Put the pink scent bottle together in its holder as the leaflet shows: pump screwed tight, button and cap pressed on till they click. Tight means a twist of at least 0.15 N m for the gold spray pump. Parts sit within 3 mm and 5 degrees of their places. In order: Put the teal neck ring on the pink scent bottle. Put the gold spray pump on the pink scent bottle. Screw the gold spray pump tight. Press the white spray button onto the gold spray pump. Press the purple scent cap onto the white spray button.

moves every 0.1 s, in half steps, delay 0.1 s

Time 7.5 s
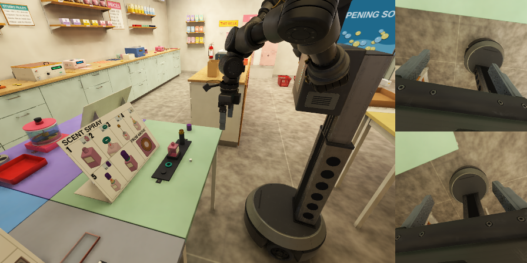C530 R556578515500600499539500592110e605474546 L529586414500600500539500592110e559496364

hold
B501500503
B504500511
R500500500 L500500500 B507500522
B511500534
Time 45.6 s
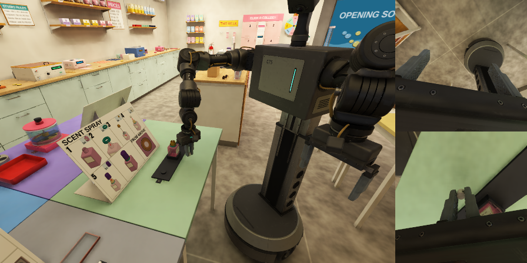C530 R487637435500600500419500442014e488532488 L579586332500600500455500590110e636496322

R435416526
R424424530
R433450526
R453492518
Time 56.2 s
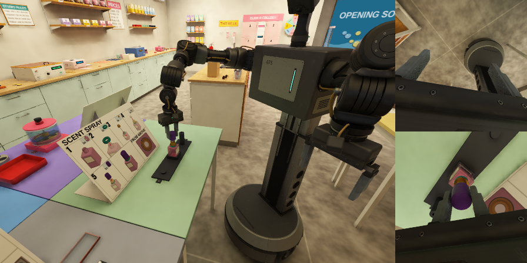C530 R468621442500600500419500442033e486529496 L579586333500600500455500590110e636496322

R500528500
R500522500
R502518500
R502514500
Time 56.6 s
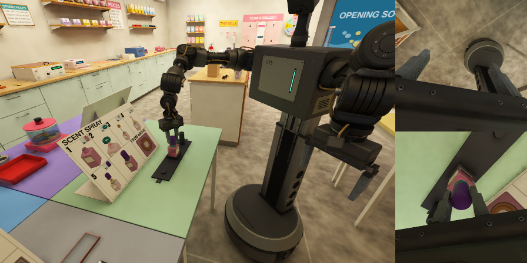C530 R468627442500600500419500442033e486534495 L579586333500600500455500590110e636496322

hold
R500506500
R500496500
R500492500
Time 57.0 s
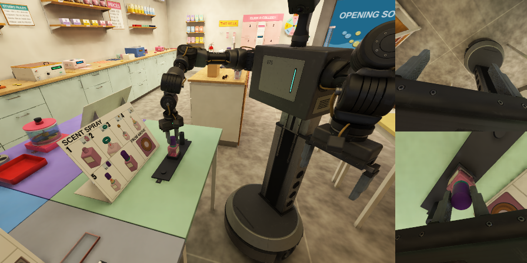C530 R468627442500600500419500442033e486534495 L579586333500600500455500590110e636496322

hold
R502494500
hold
hold
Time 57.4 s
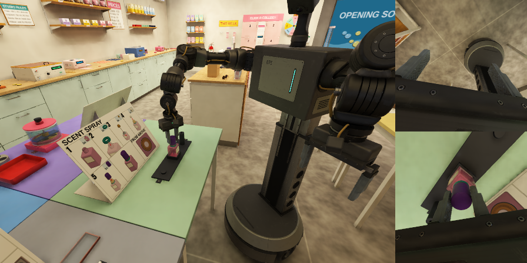C530 R468626442500600500419500442033e486533495 L579586333500600500455500590110e636496322

hold
R500502500
R500506500
hold
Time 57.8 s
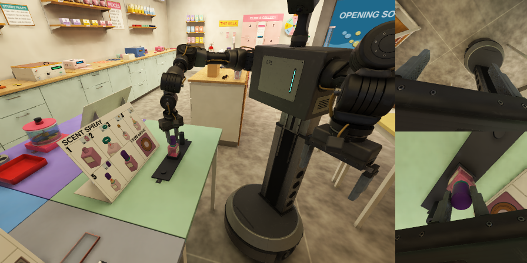C530 R468627442500600500419500442033e486534495 L579586333500600500455500590110e636496322

hold
R502500500500500500515
hold
hold
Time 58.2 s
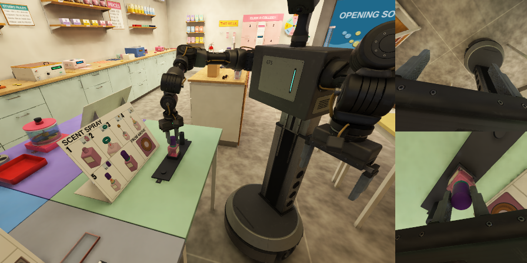C530 R468627442500600500419500442035e486534495 L579586333500600500455500590110e636496322

R500500500
R500496500
R500478500
R499456504e503464507
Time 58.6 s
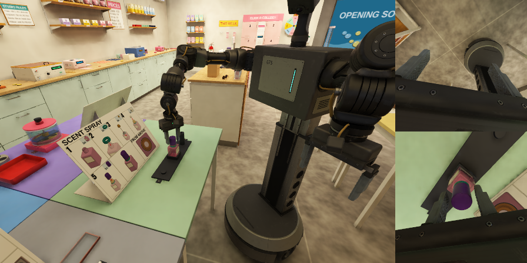C530 R468626442500600500419500442048e486533495 L579586333500600500455500590110e636496322

R490442524
R480438551
R471452575
R463468592
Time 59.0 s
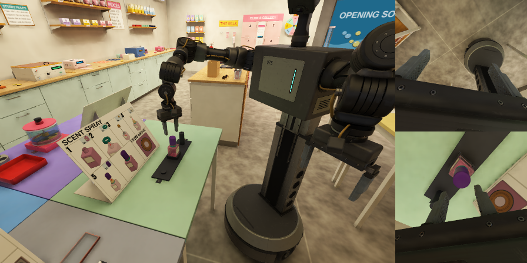C530 R465614451500600500419500442048e485524505 L579586332500600500455500590110e636496322

R461480600
R462482596
R470484577
R479486557e503486544
